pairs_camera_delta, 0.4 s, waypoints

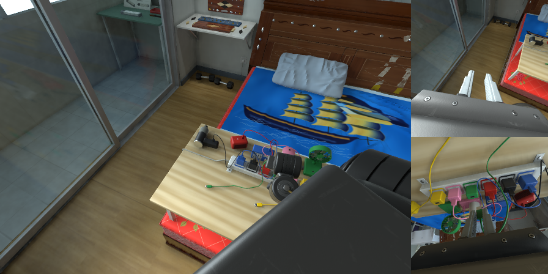R 301 119 812, 24 15 96, -93 -26 27, 14. L -568 184 446, -2 -17 99, 97 22 5, 25. Base. Head -35 48. Camera 1601, 0 -67 -74

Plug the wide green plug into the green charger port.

R: position x=+20 y=+11 z=+9 rotation rx=+1.1 ry=+0.7 rz=+2.5 grip=-7 | L: position x=+0 y=+0 z=+0 rotation rx=+0.1 ry=+0.0 rz=+0.1 | base forward=+0 left=+0 turn_left=+0.0
